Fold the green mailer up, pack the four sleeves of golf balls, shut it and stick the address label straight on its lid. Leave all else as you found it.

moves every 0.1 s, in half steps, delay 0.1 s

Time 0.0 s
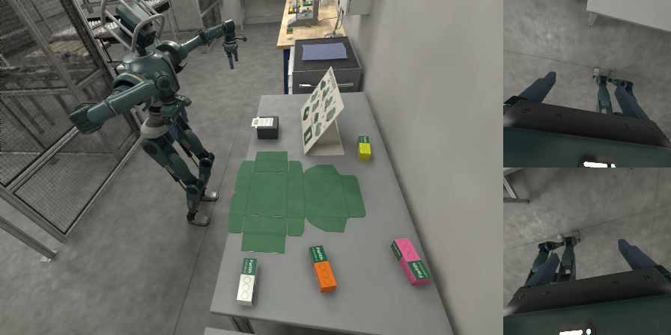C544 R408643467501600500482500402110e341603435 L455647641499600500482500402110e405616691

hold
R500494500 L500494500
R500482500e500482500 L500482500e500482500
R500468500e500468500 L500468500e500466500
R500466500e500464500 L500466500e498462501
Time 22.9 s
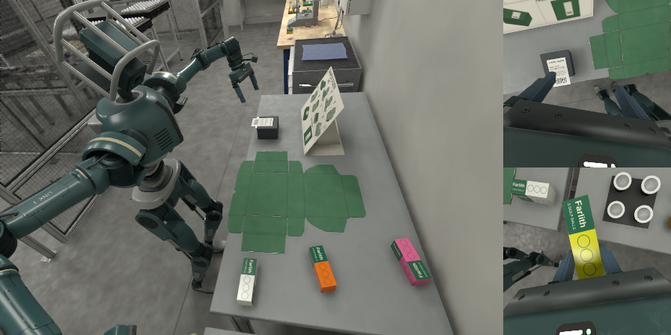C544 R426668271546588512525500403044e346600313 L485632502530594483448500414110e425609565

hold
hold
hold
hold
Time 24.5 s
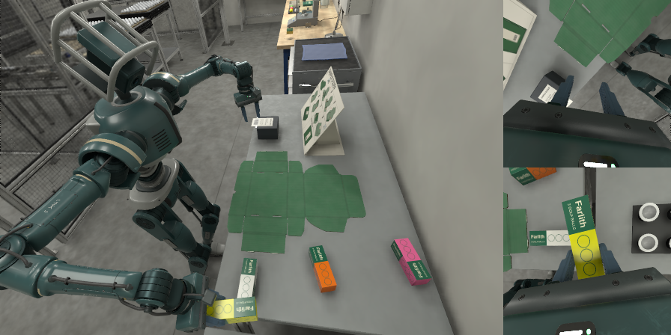C544 R472672303546589501502500400044e373607302 L485655483506599491402504480036e446615552

R600510569501514497500 L500546464515548508464
R599510567502514499500 L500540469514542506500
R594522561500514500500e601556511 L500526478508528503500
R582534549499512498500e591546518 L500512491503514501500
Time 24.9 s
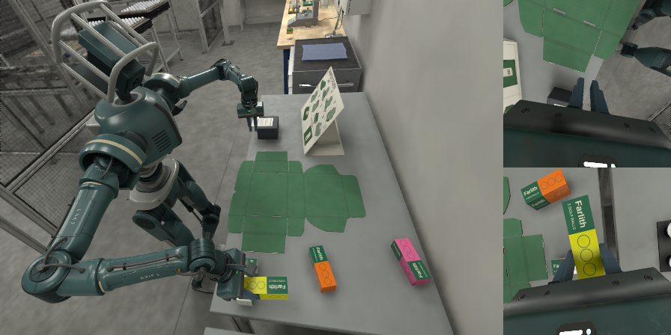C544 R490675316547588497493501400044e394621302 L485663476500600500400500509004e454617544

R552528530499508498500e558526514 L499504498
R521514512
R504502500
hold
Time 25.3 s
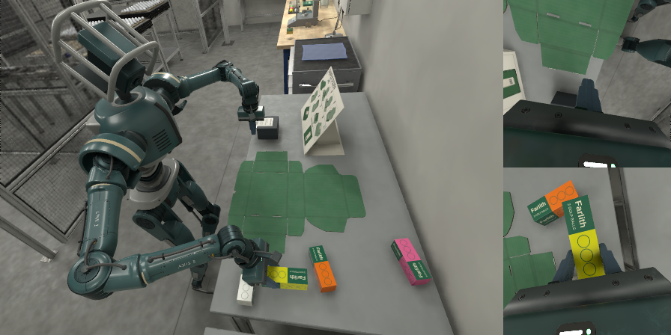C544 R500680321547588494488500401044e402625304 L485664476500600500401500512000e454617544

hold
R500500500
R500504500
R500528500
R500552500
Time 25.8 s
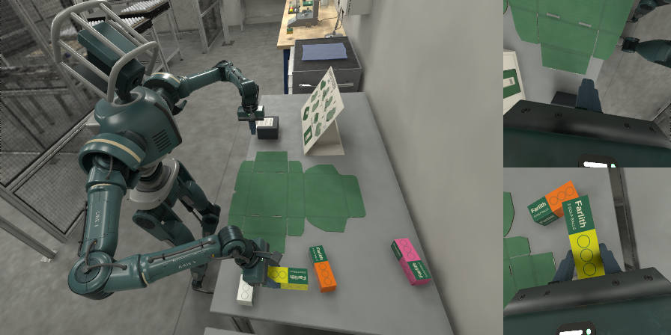C544 R500681321547588495488500401044e402626305 L485664476500600500401500512000e454617544

R502560499
R502554499
R500544500
R498534501
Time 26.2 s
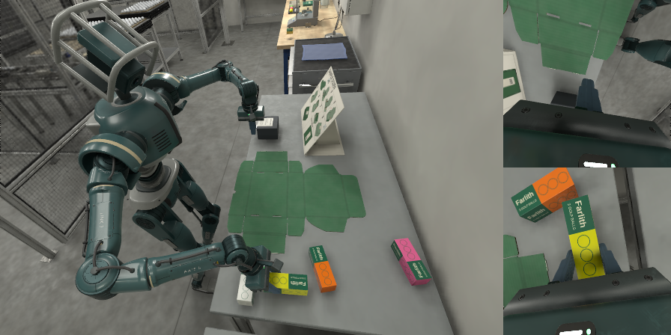C544 R500694321547588495488500401044e404629306 L485664476500600500401500512000e454617544

R500520500
R500510500500500500520
hold
R501500502
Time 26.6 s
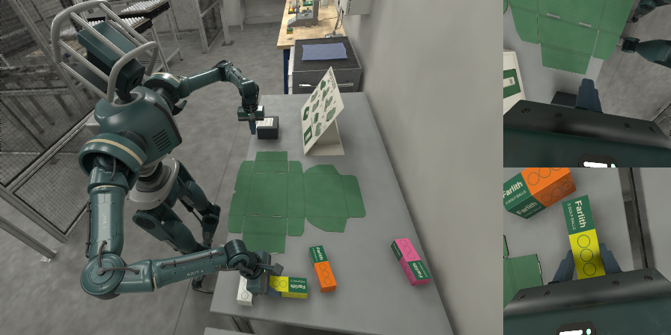C544 R500697321547588495488500401049e404631306 L485664476500600500401500512000e454617544

hold
hold
hold
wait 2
R492464502
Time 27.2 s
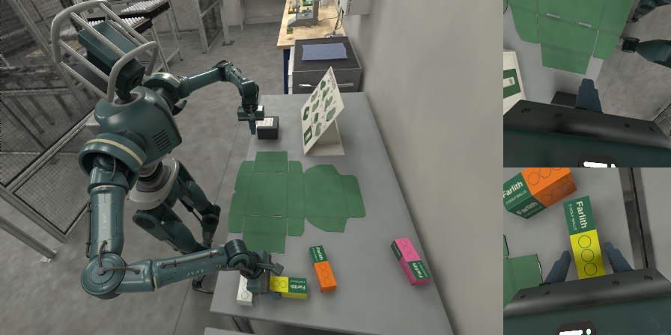C544 R500697322547588495488500401064e404631306 L485664476500600500401500512000e454617544

R483428506500496500500
R479416521500482509500
R480428536499464521460
R484436545499454525460
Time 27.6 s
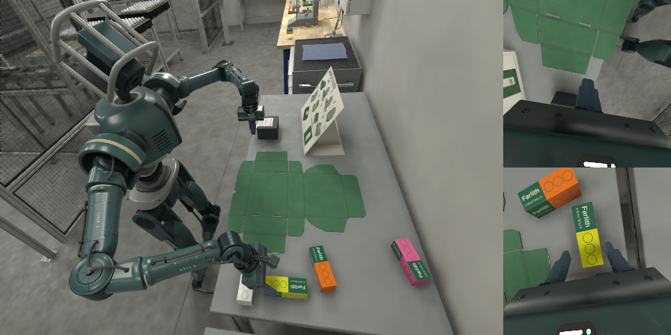C544 R497683325543590498497500400064e402625305 L484664476500600500401500512000e454617544

R484444550498450523460
R485458552493446519460
R486474553492446515460
R488486553490446511465
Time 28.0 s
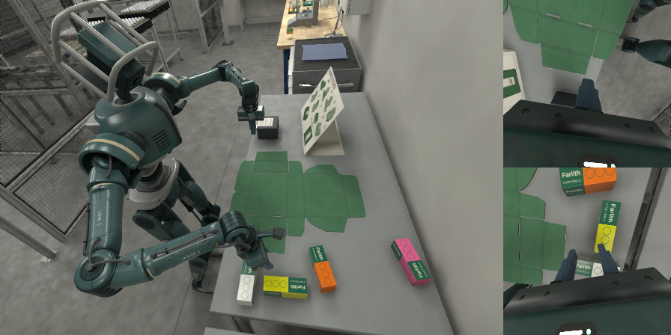C544 R493672336526596509539498408026e408624306 L485664476500600500401500512000e454617544

R488490553489446510500e532496511
R486490553489446510500
R486490553489446510500
R486492553490446511500
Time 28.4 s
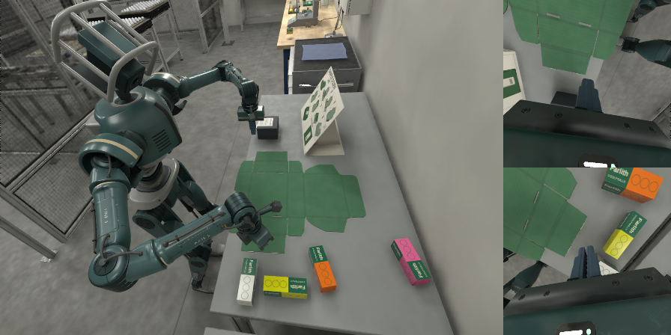C544 R491670346517598509569495427000e415624309 L485664476500600500401500512000e454617544

R487490551490446511500
R487490551489448510500
R487490551489448510500
R488492548489448510500
